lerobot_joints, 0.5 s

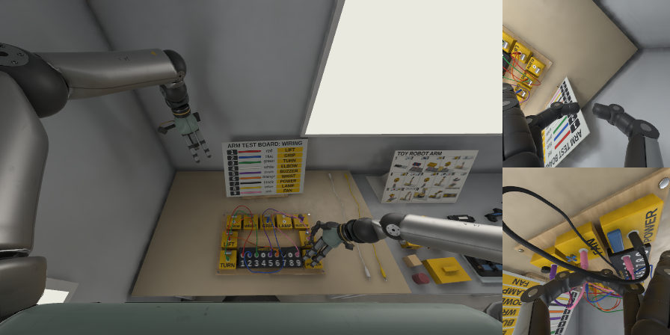R joints 64 74 -114 114 -19 -4 -43, 380 -252 75, 20 50 -84, -93 38 0, 0, tips 0 -9 128, 23 103 128, 0 5 130, -23 103 128. L joints 111 23 -125 67 -73 28 -13, 657 239 340, 0 -1 -100, 82 57 0, 16, tips 0 18 129, 23 -103 129, 0 -16 131, -23 -103 129. Torso joints 839. Base. Head 0 49. Camera 132 0 803, 66 0 -75, 0 -100 0
{"right_j1.pos": 63.5, "right_j2.pos": 74.0, "right_j3.pos": -113.9, "right_j4.pos": 114.0, "right_j5.pos": -19.5, "right_j6.pos": -3.5, "right_j7.pos": -42.9, "right_grip.pos": 0, "right_thumb_x.pos": 0.0, "right_thumb_y.pos": -9.3, "right_thumb_z.pos": 128.1, "right_index_x.pos": 23.0, "right_index_y.pos": 103.5, "right_index_z.pos": 128.4, "right_middle_x.pos": 0.0, "right_middle_y.pos": 5.4, "right_middle_z.pos": 130.3, "right_ring_x.pos": -23.0, "right_ring_y.pos": 103.4, "right_ring_z.pos": 127.7, "left_j1.pos": 111.4, "left_j2.pos": 22.6, "left_j3.pos": -124.8, "left_j4.pos": 66.5, "left_j5.pos": -73.0, "left_j6.pos": 28.4, "left_j7.pos": -12.9, "left_grip.pos": 13, "left_thumb_x.pos": 0.0, "left_thumb_y.pos": 17.8, "left_thumb_z.pos": 128.8, "left_index_x.pos": 23.0, "left_index_y.pos": -102.8, "left_index_z.pos": 129.1, "left_middle_x.pos": 0.0, "left_middle_y.pos": -16.3, "left_middle_z.pos": 130.9, "left_ring_x.pos": -23.0, "left_ring_y.pos": -102.9, "left_ring_z.pos": 129.0, "t1.pos": 839.2, "forward.pos": 0.0, "left.pos": 0.0, "turn_left.pos": 0.0, "pan.pos": 0.1, "tilt.pos": 48.8}

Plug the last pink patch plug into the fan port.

{"right_j1.pos": 64.7, "right_j2.pos": 72.6, "right_j3.pos": -116.5, "right_j4.pos": 112.9, "right_j5.pos": -18.2, "right_j6.pos": -3.3, "right_j7.pos": -42.5, "right_grip.pos": 0, "right_thumb_x.pos": 0.0, "right_thumb_y.pos": -1.7, "right_thumb_z.pos": 124.4, "right_index_x.pos": 23.0, "right_index_y.pos": 103.4, "right_index_z.pos": 128.5, "right_middle_x.pos": 0.0, "right_middle_y.pos": -9.0, "right_middle_z.pos": 122.0, "right_ring_x.pos": -23.0, "right_ring_y.pos": 103.4, "right_ring_z.pos": 127.7, "left_j1.pos": 111.5, "left_j2.pos": 22.5, "left_j3.pos": -124.8, "left_j4.pos": 66.4, "left_j5.pos": -73.1, "left_j6.pos": 28.6, "left_j7.pos": -13.0, "left_grip.pos": 13, "left_thumb_x.pos": 0.0, "left_thumb_y.pos": 18.4, "left_thumb_z.pos": 128.7, "left_index_x.pos": 23.0, "left_index_y.pos": -102.6, "left_index_z.pos": 129.3, "left_middle_x.pos": 0.0, "left_middle_y.pos": -16.3, "left_middle_z.pos": 130.9, "left_ring_x.pos": -23.0, "left_ring_y.pos": -102.8, "left_ring_z.pos": 129.1, "t1.pos": 837.9, "forward.pos": 0.0, "left.pos": 0.1, "turn_left.pos": 0.0, "pan.pos": 0.2, "tilt.pos": 48.8}
